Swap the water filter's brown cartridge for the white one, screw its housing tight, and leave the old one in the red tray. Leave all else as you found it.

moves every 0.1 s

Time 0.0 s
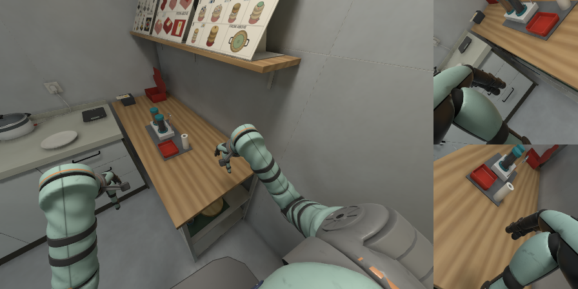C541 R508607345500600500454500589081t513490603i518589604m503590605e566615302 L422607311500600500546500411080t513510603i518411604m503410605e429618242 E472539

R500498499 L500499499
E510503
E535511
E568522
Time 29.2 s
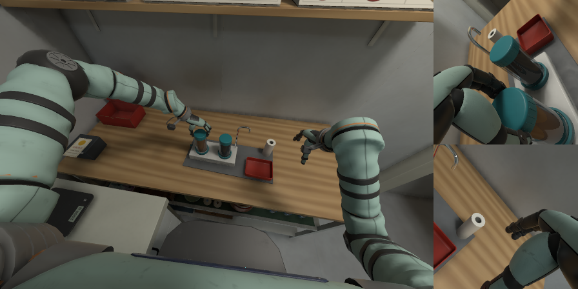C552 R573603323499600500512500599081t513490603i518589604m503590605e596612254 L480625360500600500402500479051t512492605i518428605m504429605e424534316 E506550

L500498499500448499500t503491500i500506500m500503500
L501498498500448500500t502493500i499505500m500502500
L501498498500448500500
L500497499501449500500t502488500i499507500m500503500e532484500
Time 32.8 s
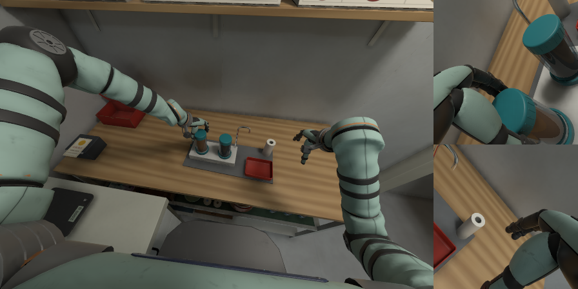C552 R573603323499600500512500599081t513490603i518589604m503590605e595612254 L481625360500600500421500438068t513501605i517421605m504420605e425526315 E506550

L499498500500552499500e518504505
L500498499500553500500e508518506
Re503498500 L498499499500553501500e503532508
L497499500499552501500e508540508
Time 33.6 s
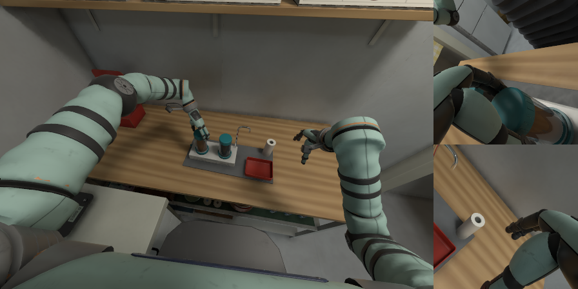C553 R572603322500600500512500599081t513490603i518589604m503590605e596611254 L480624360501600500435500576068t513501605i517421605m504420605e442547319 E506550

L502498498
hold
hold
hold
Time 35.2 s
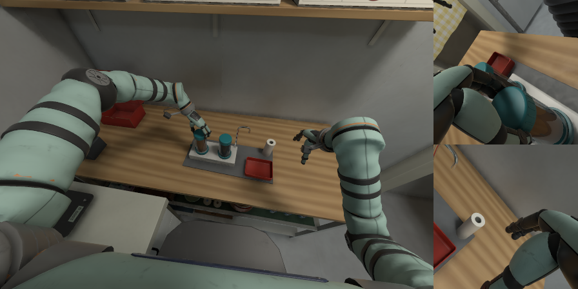C553 R572603322499600500511500599081t513490603i518589604m503590605e596611254 L480625360499600500407499537050t512491605i518428605m503429605e433543319 E506550

L500497498500448499500t502475495i499517498m501509499e467472491
L500498499500448499500t502482497i500513499m501507499
L500498499500448499500t502487498i500509499m501505499
L501497498500448500500t502490500i499507500m500504500
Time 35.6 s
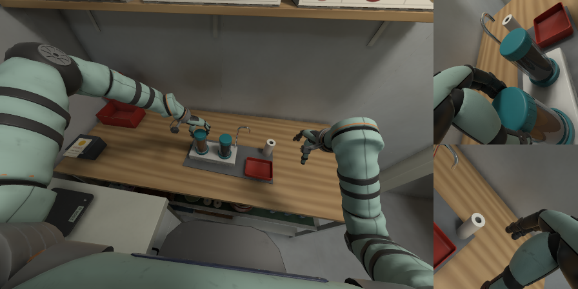C552 R572604323499600500511500599081t513490603i518589604m503590605e596611254 L480625361500600500405500469051t512492604i519429605m504429605e423531315 E506550

L501497498500449500500t502492500i499505500m500503500
L500498499500449500500t503493500i499504500m500502500
L500497499501448500500t503492500e536483500
L500497499501448501500t503487499i499507499m500504499e527494501
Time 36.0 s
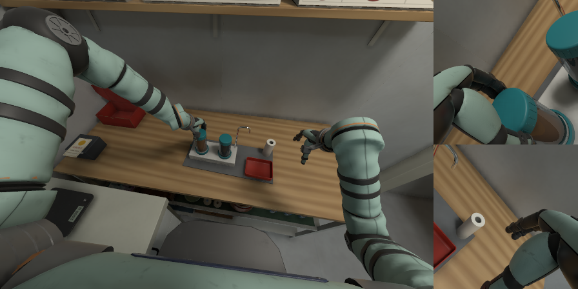C553 R572603322500600500512500599081t513490603i518589604m503590605e596611254 L480624360502600500463501407052t512494605i518429605m503429605e434521315 E506550

L499498499500448501500t503480498i499511499m500506499e516508504
L499498499500448501500t503479497i499512499m500507499e510517506
L499498499500449501500t502480498m500506499e510523507
L499498499499449501500t501483498i500510499m500505499
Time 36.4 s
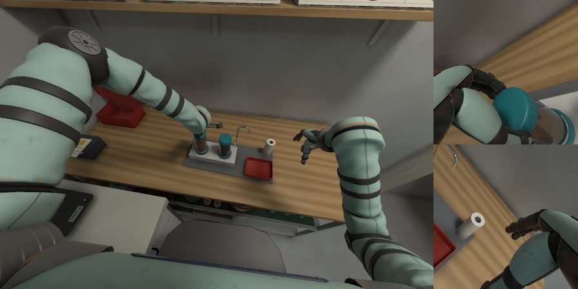C553 R572603322499600500512500599081t513490603i518589604m503590605e596611254 L480624360501600500540500408051t514493605i518429605m503430605e439527317 E506550

L500498499499448501500t500486499i500508500m501504500
L500498499500448501500t499487499i499507500m501503500
L500498499500449501500t500489500i499506500m500502500
L498499498499449501500e542514495
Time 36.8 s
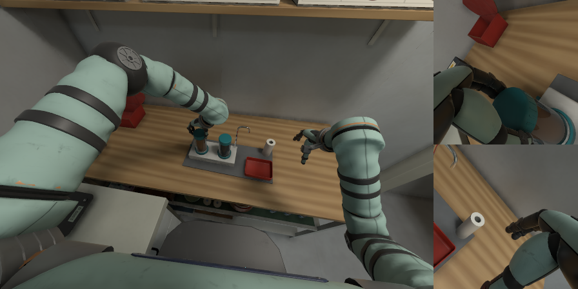C553 R572603322499600500512500599081t513490603i518589604m503590605e595611254 L479624360500600499593500464052t513494605i518429605m503429605e454532317 E506550

L498499498500452501500t501488499m500504499e549511489
L500498499501470500500t500483498i499508499e536507490
Lt500478497i499510499m500504499
L499498499t501480498i499512499m500506499
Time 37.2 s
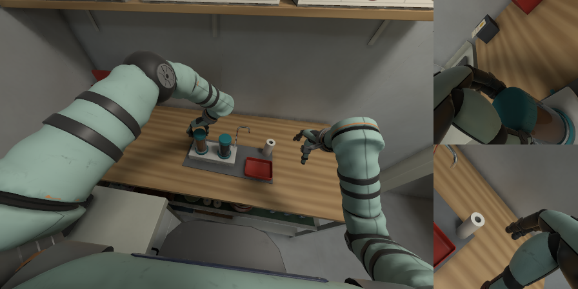C553 R572603322499600500512500599081t513490603i518589604m503590605e595611254 L480624360500600500600500499051t513492604i518429605m503429605e468534313 E506550

Lt501484498i499510499m501506499
L499498499500500500500t501489500i499507500m501504500
L499498499500498500500t500496500i500502500m500501500
Lt500501500i500499500m500499500
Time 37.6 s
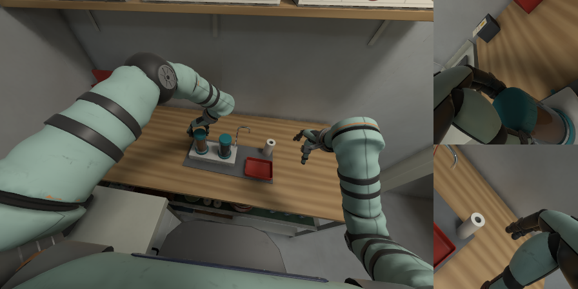C553 R572603322499600500512500599081t513490603i518589604m503590605e595611254 L480624360500600500600500501052t512493605i518428605m503429605e469535313 E506550

L499498498500503500500i500499500m500499500
L499498498500511500500t500501500i500498500m500498500e494496502
L498499499500528500500t500502500i500498500m500497500e481488505
L498499499500544500500t500506500i500495500m500494500
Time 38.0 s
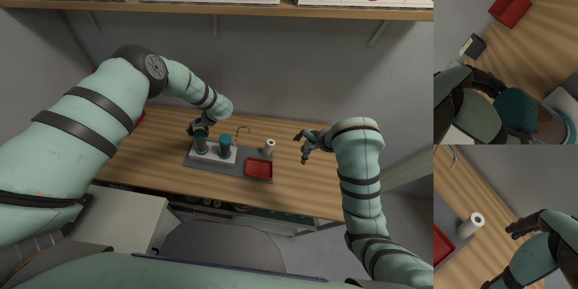C553 R572604322499600500512500599081t513490603i518589604m503590605e595611254 L480624360499600500596501471057t513496605i518426605m503426605e465532314 E506550

L499498499500551499500t500508500i500494500m500494500
L499499498500553499500t500506500e456491507
L499499498500553499500t500502500e436506510
L499498500500553499500
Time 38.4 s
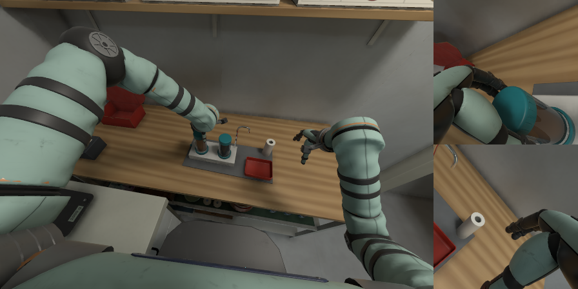C552 R572603323499600500511500599081t513490603i518589604m503590605e595611254 L480624360499600499546500411069t513502605i518420605m503421605e446527317 E506550

L498498500501553499500
L499499499500552499500
L499499499500552499500
L499499498500553499500
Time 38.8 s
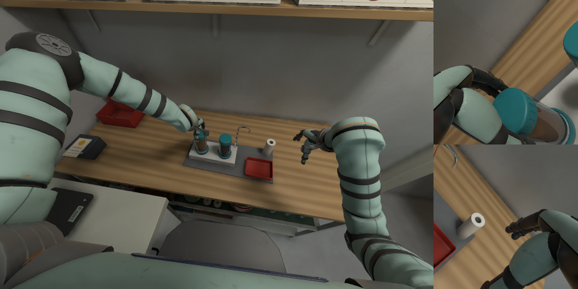C553 R572603322499600500512500599081t513490603i518589604m503590605e596611254 L480624360499600500478500402068t513502605i518420605m503421605e427528316 E506550

L499499499500553499500e489494496
L499499500500553499500
L499498500500552499500
L500498499500552499500e516506505
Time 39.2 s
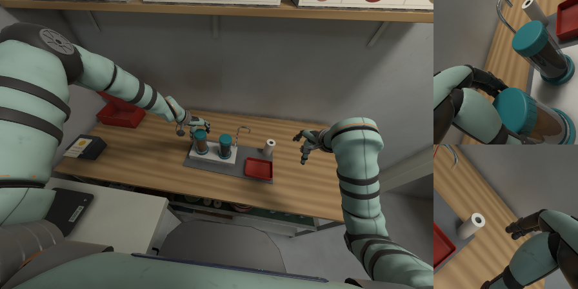C552 R572604323499600500512500599081t513490603i518589604m503590605e596612254 L481624361501600501410501457068t513502605i518420605m503421605e428525315 E506550

L500498499500553500500e506522507
L498500498499553501500e504534507
L497500499499552501500e511540509
L497499500500552500500
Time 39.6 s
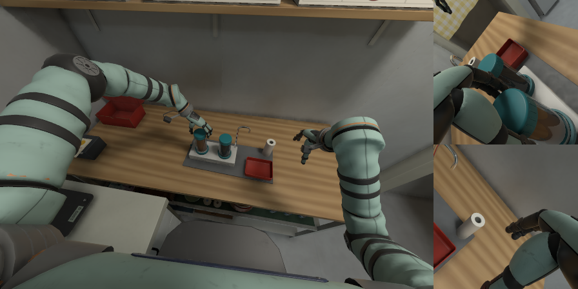C553 R573603322500600500512500599081t513490603i518589604m503590605e596611254 L480624360500600501406500535068t513502605i518420605m503421605e431537318 E506550

L498499500500552500500
L500499499500548501500
L501499498500530501500e530529500
hold
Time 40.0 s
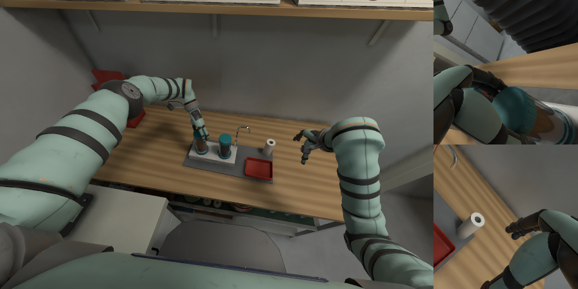C553 R572604322499600500512500599081t513490603i518589604m503590605e595611254 L480624360500600500439500580068t513502605i518420605m503421605e444550319 E506550

hold
L499498498500500500500
L499498498
Lt500498500i500503500m500503500
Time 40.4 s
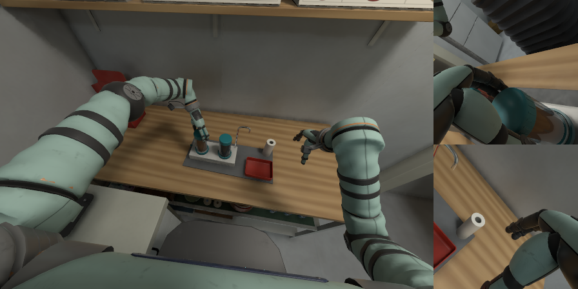C552 R572603322499600500512500599081t513490603i518589604m503590605e596612254 L480624360500600500440500580068t513501605i518420605m503421605e446551319 E506550

L499498498500498500500t500495500i500505500m500505500
L499498498500497500500
Lt500496500i500505500m500505500
Lt500496500i500505500m500505500
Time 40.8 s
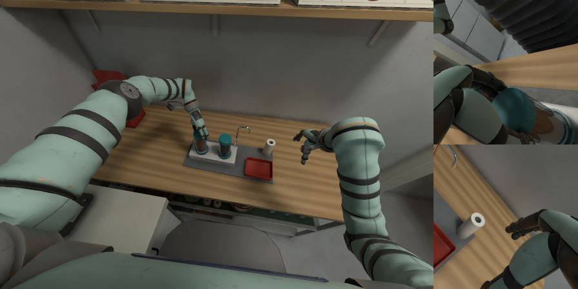C553 R572603322499600500512500599081t513490603i518589604m503590605e595612254 L480624360500600500438500578057t513497605i518426605m503427605e444550319 E506550

L499498498t500496500i500505500m500505500
L499499498500499500500t500496500i500505500m501500500
L499499498500496500500t500496500i499500500
L498498498500490500500t500494500i499505500m500503500
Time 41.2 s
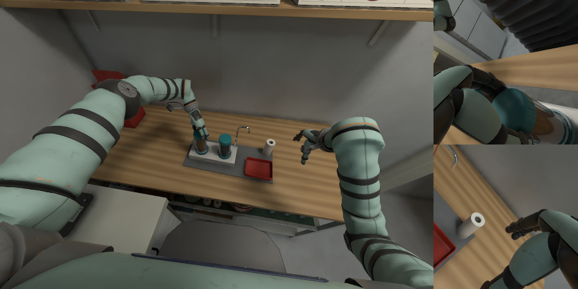C552 R572603322499600500512500599081t513490603i518589604m503590605e595612254 L480624360500600500434500575054t512494605i518428605m504427605e443550319 E506550

L498498498500473500500t501480498i499513499m500508499
L499498498500457500500t503468494i499523497m500513498
L500498498500449499500t504465492i499524496m500513497
L500498498500448499500t504464491i499525495m500515497e468473492
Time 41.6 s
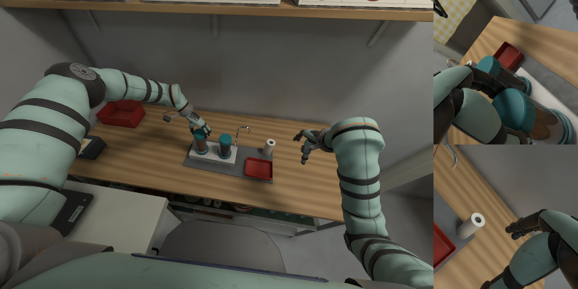C552 R572603322499600500511500599081t513490603i518589604m503590605e596611254 L480624360500600500402500521050t512492605i518430605m503429605e428540318 E506550

L500498499500448499500
L501498499500447500500m501514497
L501498499500447500500
L501498499500448499500
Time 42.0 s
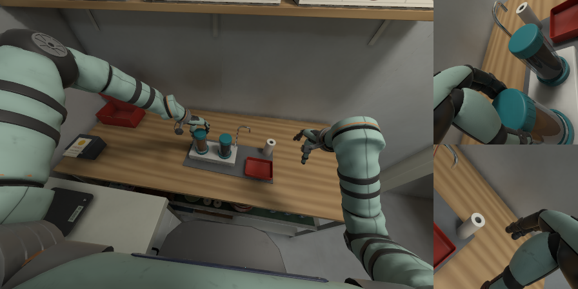C553 R572603322499600500512500599081t513490603i518589604m503590605e596611254 L481624360500600499417500445049t512492605i518430605m503430605e425527315 E506550

L501498499500448500500
L501498500501448500500e538482500
L500498500501448501500e530493501
L500498500500448501500e518507504
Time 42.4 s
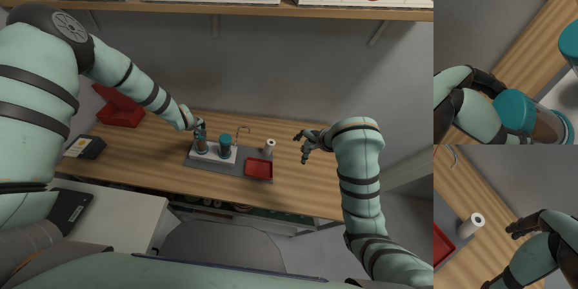C552 R572603323499600500512500599081t513490603i518589604m503590605e595612254 L481624361501600500481500402049t512493605i518431605m503430605e437520315 E506550

L499498500500448501500e509517506
L499498500500448501500e510523507
L499498499500448501500
L499498499500448501500
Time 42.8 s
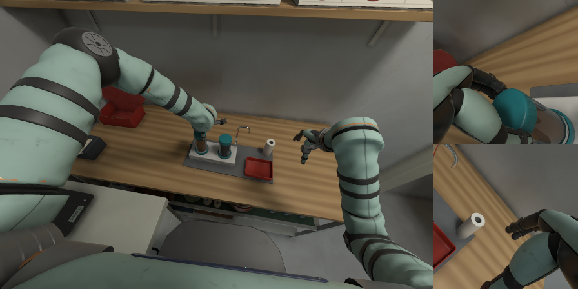C553 R572603323499600500512500599081t513490603i518589604m503590605e595612254 L480624361501600499557499418049t513493605i518431605m503430605e444527317 E506550

L499498499500448501500
L500498499500448501500
L499499498500448501500e538518496
L498499498500452501500e546513490
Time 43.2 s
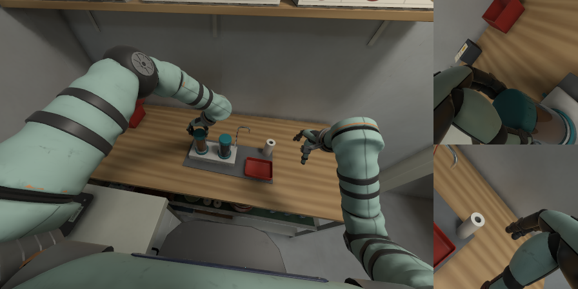C552 R572604323499600500512500599081t513490603i518589604m503590605e595612254 L479624360500600499598500482049t513493605i518431605m503430605e459533316 E506550

L500497500501470500500e534506490
L501495500
L499494499
L499494499
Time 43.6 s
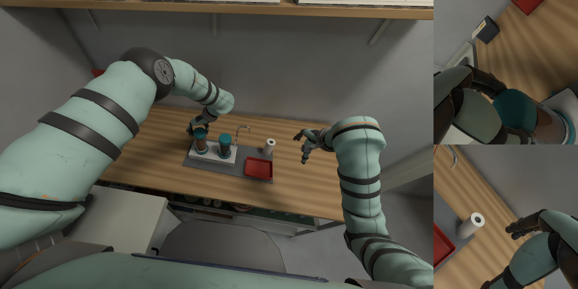C553 R572603322499600500512500599081t513490603i518589604m503590605e595611254 L480622360500600500600500499049t513493605i518431605m503430605e468533313 E506550

L499496499
hold
hold
hold
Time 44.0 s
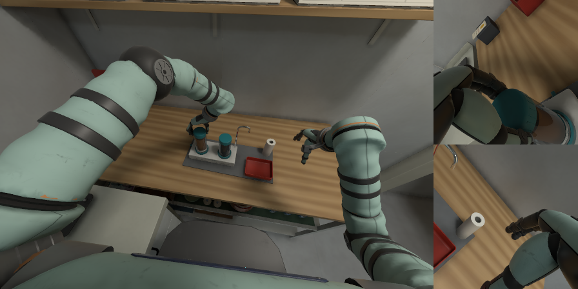C553 R572603322499600500512500599081t513490603i518589604m503590605e595611254 L480622361500600500600500499049t513493605i518431605m503430605e468532313 E506550

L499498499
hold
L498498499
hold
L498498499
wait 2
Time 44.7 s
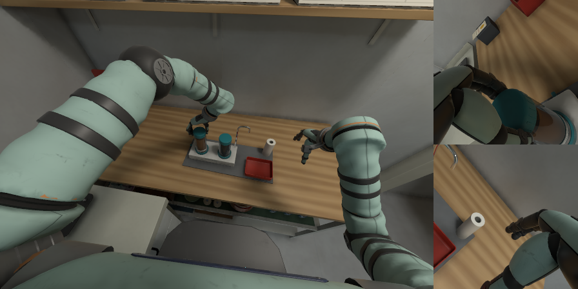C553 R572603322499600500512500599081t513490603i518589604m503590605e595611254 L480622361500600500600500499049t513493605i518431605m503430605e468532313 E506550

Rt500502501i500498501m500497500 L499493499500504500500t502463490m501512497
Rt500505501i500495501m500495500 L499487499500508500500e490491502
Rm500495500 L499483498500510500500e485489503
Rt500505500i500495500m500495500 L498482498500510500500e487487501
